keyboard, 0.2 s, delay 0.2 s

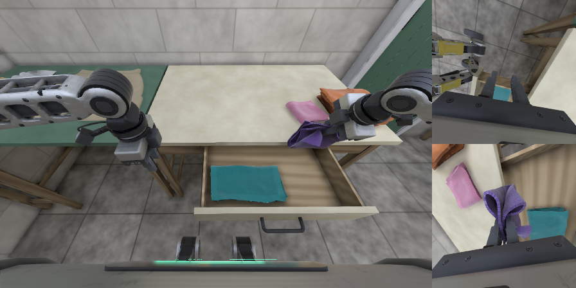R 348 335 321, 0 90 43, 0 43 -90, 10. L -173 343 207, 0 100 0, -8 0 100, 30. Base. Head 0 52. Camera 1238, 0 79 62, 100 0 0

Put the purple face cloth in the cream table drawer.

R> d9 f13 s2 k1 x5
